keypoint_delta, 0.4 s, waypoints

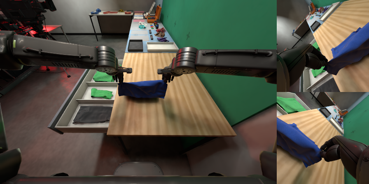R 145 336 378, 1 100 0, 0 0 100, 0, tips 14 45 99, 19 52 106, 5 39 102, -11 41 102, -23 42 92. L -95 335 383, 0 100 0, -3 0 -100, 0, tips 12 -37 104, 19 -44 106, 4 -38 104, -11 -38 103, -23 -40 92. Base. Head 0 48. Camera 672, 0 74 67, 100 0 0

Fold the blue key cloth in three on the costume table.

R499436502t504523484i497474488m500497498r500500500l500500500 L498437499501500500501500500t506464475i496525486m500510494r500500500l500499500 B500500500
